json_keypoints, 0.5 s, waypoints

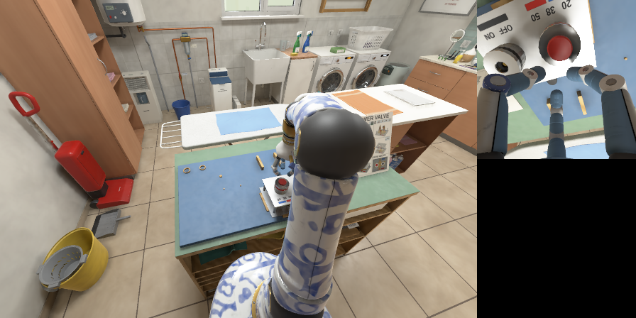R 447 -167 163, -1 0 -100, 75 66 -1, 31, tips 0 -24 147, 20 12 147, -20 12 147. Base. Camera 20 130 685, 71 -18 -68, -25 -97 0
{"arm": {"points": [448.1, -166.5, 283.0, 427.8, -183.8, 163.2, 466.2, -150.3, 162.7], "thumb": [0.0, -24.3, 146.8], "index": [19.9, 11.6, 146.5], "middle": [-19.8, 11.6, 146.7]}, "base": [0.0, 0.0, 0.000]}

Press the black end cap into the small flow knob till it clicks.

{"arm": {"points": [530.5, -206.0, 214.8, 511.2, -231.1, 94.8, 549.1, -180.7, 94.8], "thumb": [0.0, -29.0, 146.6], "index": [25.0, 14.8, 146.5], "middle": [-24.8, 14.7, 146.5]}, "base": [0.1, 0.0, 0.000]}
